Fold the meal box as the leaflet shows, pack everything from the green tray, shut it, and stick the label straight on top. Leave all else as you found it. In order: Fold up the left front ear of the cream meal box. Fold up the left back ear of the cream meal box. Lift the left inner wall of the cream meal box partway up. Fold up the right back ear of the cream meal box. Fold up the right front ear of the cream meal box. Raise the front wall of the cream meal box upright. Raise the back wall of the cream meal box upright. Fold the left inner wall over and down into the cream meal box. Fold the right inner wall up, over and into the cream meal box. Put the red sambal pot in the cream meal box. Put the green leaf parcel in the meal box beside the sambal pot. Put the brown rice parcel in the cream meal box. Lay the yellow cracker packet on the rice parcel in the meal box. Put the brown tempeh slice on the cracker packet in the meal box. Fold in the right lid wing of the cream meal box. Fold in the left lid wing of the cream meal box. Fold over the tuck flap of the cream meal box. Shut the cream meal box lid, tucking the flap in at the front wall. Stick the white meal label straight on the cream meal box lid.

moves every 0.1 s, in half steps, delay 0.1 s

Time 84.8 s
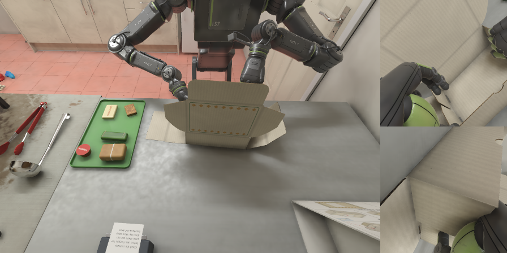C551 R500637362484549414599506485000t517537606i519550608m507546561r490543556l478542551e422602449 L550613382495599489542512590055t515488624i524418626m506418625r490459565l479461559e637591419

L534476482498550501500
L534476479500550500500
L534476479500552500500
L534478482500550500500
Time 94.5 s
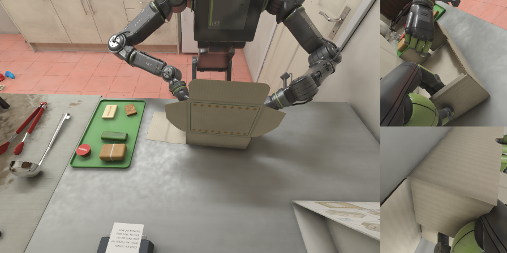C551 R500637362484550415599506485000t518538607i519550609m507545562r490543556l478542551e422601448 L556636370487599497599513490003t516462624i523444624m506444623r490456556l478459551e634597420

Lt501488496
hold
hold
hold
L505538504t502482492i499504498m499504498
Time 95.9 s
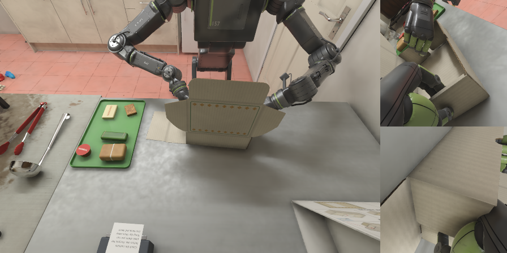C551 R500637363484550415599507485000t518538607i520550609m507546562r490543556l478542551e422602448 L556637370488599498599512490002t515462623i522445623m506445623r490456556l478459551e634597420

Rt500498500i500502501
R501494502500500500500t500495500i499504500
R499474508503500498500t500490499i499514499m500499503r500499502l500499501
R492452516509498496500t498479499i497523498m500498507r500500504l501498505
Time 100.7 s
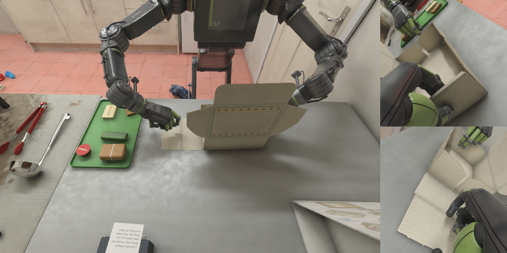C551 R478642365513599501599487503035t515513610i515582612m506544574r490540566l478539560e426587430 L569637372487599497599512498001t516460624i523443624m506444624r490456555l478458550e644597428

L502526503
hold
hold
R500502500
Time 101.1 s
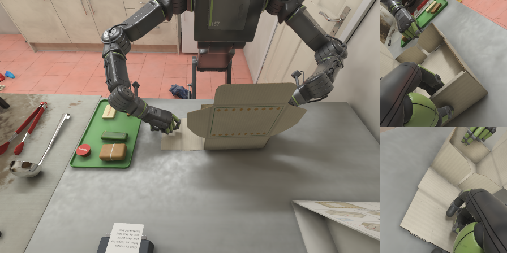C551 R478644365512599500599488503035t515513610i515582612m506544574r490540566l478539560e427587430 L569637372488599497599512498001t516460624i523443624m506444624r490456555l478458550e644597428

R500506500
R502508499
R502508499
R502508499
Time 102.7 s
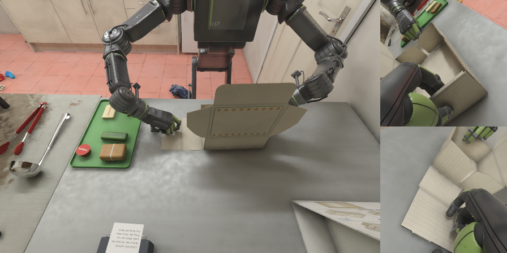C551 R479645365512599500599488503036t515512611i515582612m506544574r490540566l478539560e427588430 L569637372488599497599512498001t516460624i523443624m506444624r490456555l478458550e644597428

R510502500t501501500
R510502500
R509502498
R509502498
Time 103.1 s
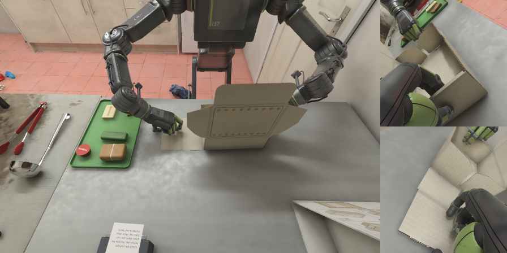C551 R481645365512599500599488503035t515512611i515582612m506544574r490540566l478539560e427588430 L569637372488599497599512498001t516460624i523443624m506444624r490456555l478458550e644597428

R510502497
R512502499
R500502500
R497502500
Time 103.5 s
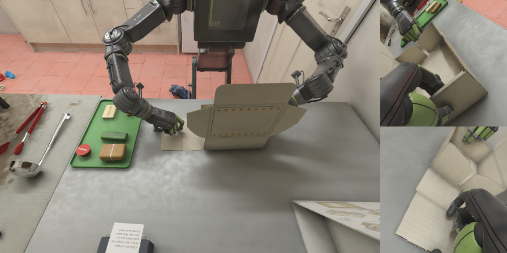C551 R482645365512599500599488502036t516511611i515582612m506544574r490540566l478539560e428588430 L569637372488599497599512498001t516460624i523443624m506445624r490456555l478458550e644597428

hold
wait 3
R504502499
R506500498
R508496497t499500500
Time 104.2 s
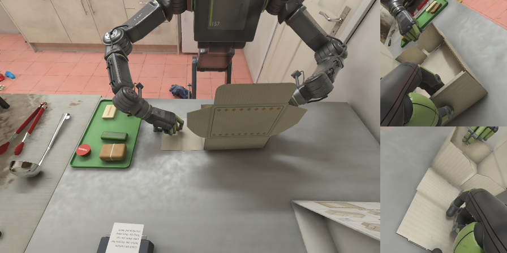C551 R481645365512599500599488503036t516512611i515582612m506544574r490540566l478539560e428588430 L569637372488599497599512498001t516460624i523443624m506444624r490456555l478458550e644597428

R509490498500498500500
R509484498
R510478500
R513472500t499503499
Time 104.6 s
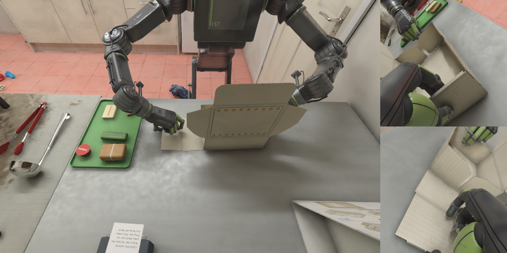C551 R482643365512599500599488503037t515511612i515582612m506544574r490540566l478539560e428588429 L569637372488599497599512498001t516460624i523443624m506445623r490456555l478458550e644597428

R517468499
R523466500
R528466501t499505499
R536466500t499505498
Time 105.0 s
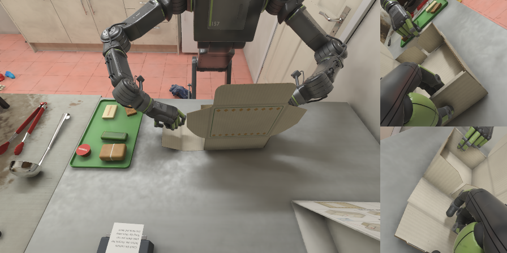C551 R484636365511599500599489503038t515510612i515582612m506544574r490540566l478539560e427585429 L569637372488599497599512498001t516460624i523444624m506445623r490456555l478458550e644597428

R541468501t499506498
R547472502
R548480504t499506498
R534492502t499504499 L502528503
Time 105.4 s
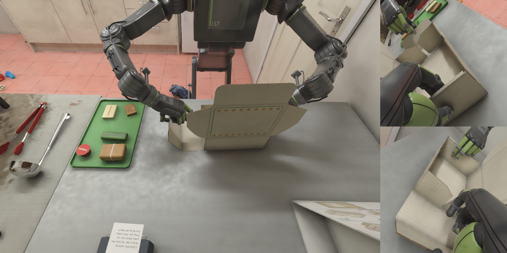C551 R492629366511599500599489503034t515514610i515582612m506544574r490540566l478539560e428583427 L569636372488599497599512498001t516460624i523444624m506445623r490456555l478458550e644597428

R516502501
hold
Rt499500502
R498506497502500496500t500500502
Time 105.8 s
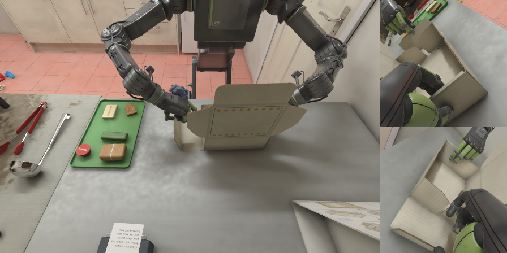C551 R493629366511599500599489503033t515515609i515582612m506544574r490540566l478539560e428583426 L569637371488599497599512498001t516460624i523444624m506445623r490456555l478458550e644597428

R472508496501500489500t500500502
R446512496501500482500t500500502e483508523
R440528493501500479500e487514523
R445542494501500479500e497524515
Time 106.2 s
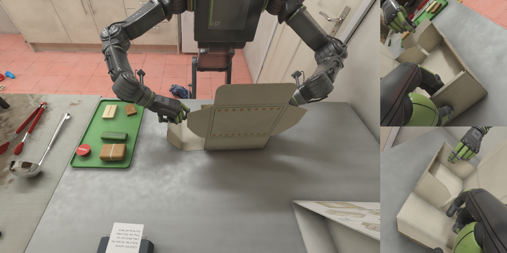C551 R484632365522597501597478503034t515514611i515582612m506544574r490540566l478539560e426585430 L569637371488599497599512498001t516460624i523444624m506445623r490456555l478458550e644597428

R463552498502500476500t500499500e506534511
R476550498501500474500
R496538498500500480500
R512524499500500487500
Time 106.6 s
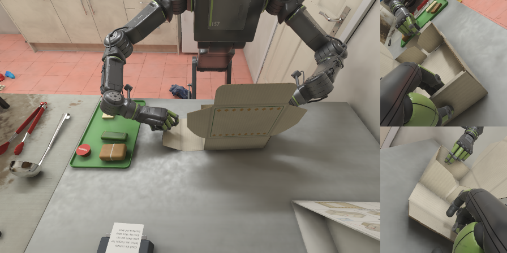C551 R479641365538593501593462503035t515513611i515582612m506544574r490540566l478539560e427591431 L569637371488599497599512498001t516460624i523444624m506445623r490456555l478458550e644597428

R523510500500500493500
R528500501
R528482501
R526466501
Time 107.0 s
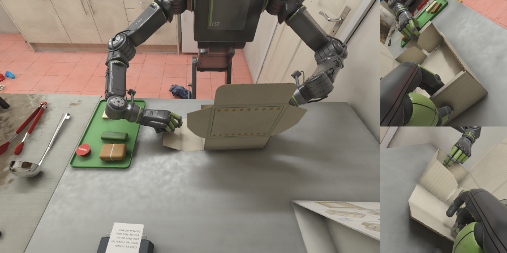C551 R484642365542591501591458503035t515513611i515582612m506544574r490540566l478539560e429594431 L569637371488599497599512498001t516460624i523444624m506445623r490456555l478458550e644597428

R524454499
R528448501
R536444500501500502500e494476492
R546444500501500504500e497474490
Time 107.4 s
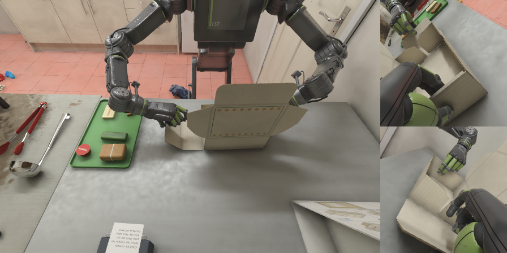C551 R491631366541591501591459503035t515512611i515582612m506544574r490540566l478539560e427590431 L569637371488599497599512498001t516460624i523444624m506445623r490456555l478458550e644597428

R554446501500500507500e502478486
R560450502500500510500e505478484
R565458503500500510500e512478476
R568466503499500511500
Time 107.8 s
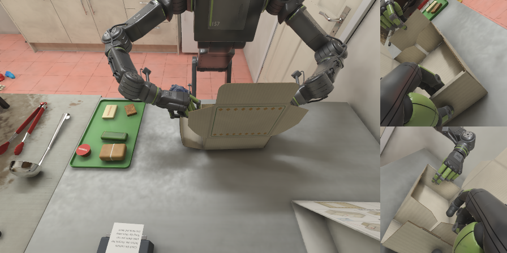C551 R503620366535594501594465503036t515512611i515582612m506544574r490540566l478539560e429585427 L569637371487599497599513499001t516460624i523444624m506445623r490456555l478458550e644597428

R568476503499500511500t501500500
R570484502500500510500t501500499
R568490503502500509500
R565492503500500507500
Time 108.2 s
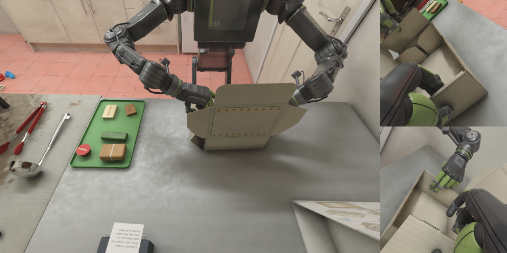C551 R515616367528596501596472503036t515512611i515582612m506544574r490540566l478539560e433583422 L569637371487599497599512498001t516460624i523444624m506445623r490456555l478458550e644597428

R540496502t500501500
R513498500
hold
hold
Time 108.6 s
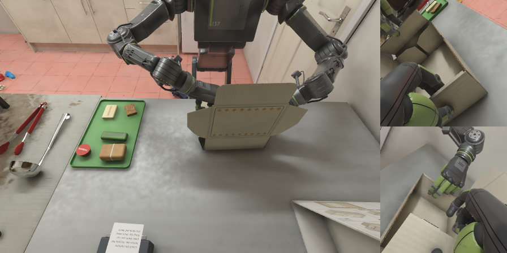C551 R522616368526597501597474503035t515513611i515582612m506544574r490540566l478539560e437582418 L569637371487599497599512498001t516460624i523444624m506445623r490456555l478458550e644597428

hold
R472502496
R442506494500500503500t500500501e475490517
R428508495
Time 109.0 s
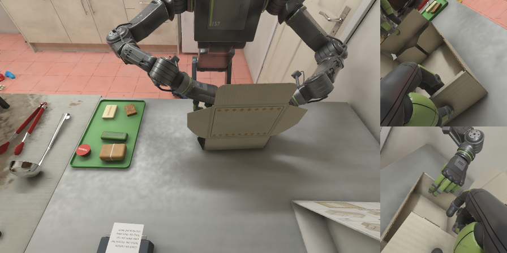C551 R516616367525597501597475503035t515513611i515582612m506544574r490540566l478539560e434582420 L569637371487599497599513498001t516460624i523443624m506445623r490456555l478458550e644597428

R428510495500500503500
R428516495
R427514493501500504500
R431486495500500510500
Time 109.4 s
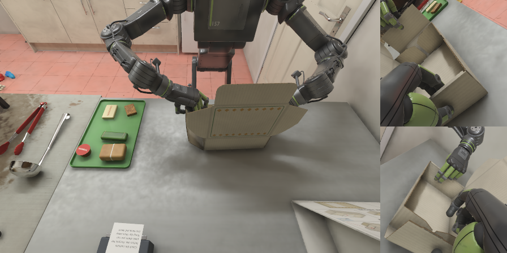C551 R502619366524597500597476503035t515513611i515582612m506544574r490540566l478539560e430582425 L569637371487599497599512498001t516460624i523443624m506445623r490456555l478458550e644597428

R436454496501500514500
R442432499e482456506
R446430501
R467456500
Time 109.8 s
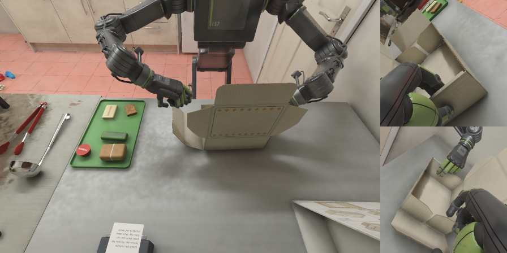C551 R486607366517599500598483503035t515513611i515582612m506544574r490540566l478539560e424574428 L569637371487599497599512498001t516460624i523443624m506445623r490456555l478458550e644597428

hold
R502498499
R502500499
hold
Rt500498502i500503504m499499504
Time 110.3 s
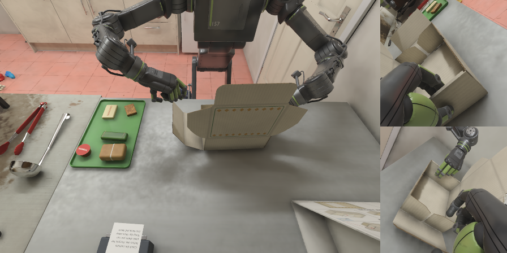C551 R485605366517599501599483503035t515513611i515582612m506544574r490540566l478539560e424573428 L569637371487599497599512498001t516460624i523443624m506445623r490456555l478458550e644597428

Rt502491509i502511510m499504522
Rt501484512i503519512m498528544
Rt501481509i505519507m500552544
Rt499485503i506508502m501552526
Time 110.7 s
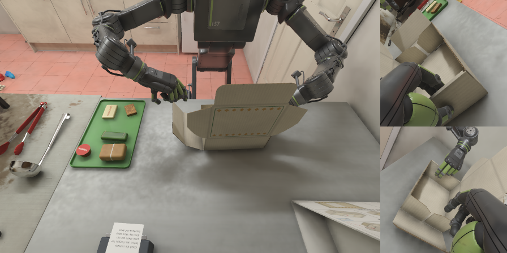C551 R485605366517599501599483503074t516497624i518602625m504569618r490541566l478539560e424573428 L569637371488599497599512498001t516460624i523444624m506445623r490456555l478458550e644597428

Ri506503500m502536507
Rt499496499m501517500
Ri502503499
R494502499t499505501i500494501m500493500
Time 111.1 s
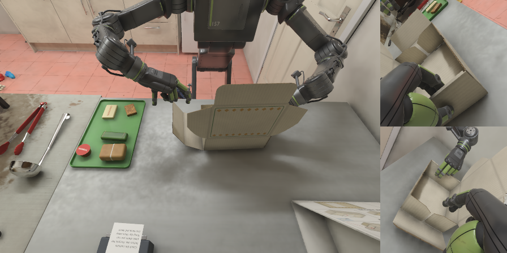C551 R485605366517599501599483503096t515488623i524605625m506605625r490540566l478539560e424573428 L569637371488599497599512498001t516460624i523444624m506445623r490456555l478458550e644597428

R458510497501500494500t500511501i500486501m500488500
R418524495500498487500t500514501i500487500m500488500
R410548494500498480500t500512500i500490500m500488500
R424570496500500477500t500512500i500490500m500488500
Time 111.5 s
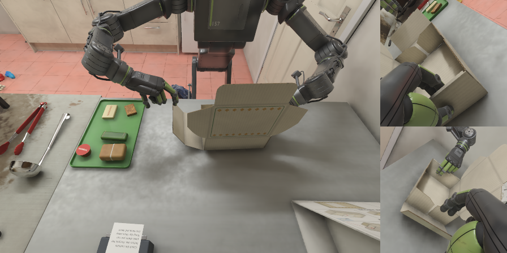C551 R474609365523597501597477504076t515501624i524591625m506593625r490541566l478539560e422575431 L569637371487599497599513498001t516460624i523444624m506445623r490456555l478458550e644597428

R455584497501500482500t500505500i500495500m500495500
R489584499500500487500t500505500i500496500m500495500e510534497
R524572499501500492500i500499500m500498500e512528496
R550554502t500512500i500495500m500494499r500500498l501501498
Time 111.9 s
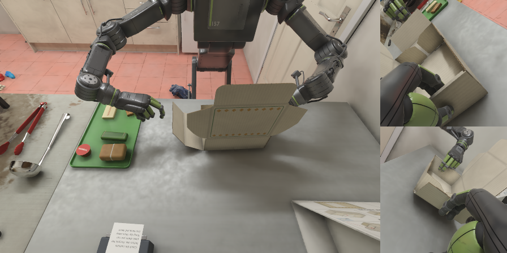C551 R468628365537593501593463503059t515509624i524583626m506583625r490541566l478539560e423584433 L569637371488599497599512498001t516460624i523444624m506445623r490456555l478458550e644597428

R565532503500500503500t500504500i500498500m500498500r500499500l501500500
R568512503499500506500t501513499i500493499m500493499r500500498l500500498
R569492505499500508500t500496500i500501500m500502501r500500501l500500501
R566480505500500513500m500503500
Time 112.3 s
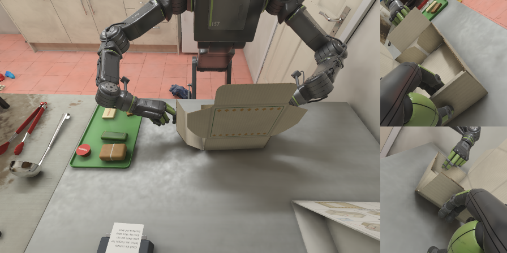C551 R482631366534594501594466504044t516519624i524578625m506578625r490540565l479539558e425587432 L569637371488599497599512498001t516460624i523443624m506445623r490456555l478458550e644597428

R561468501499500516500
R560460502500500520500e507472480
R560460502499500526500e513464470
R562462503499500528500m501501500e519462465
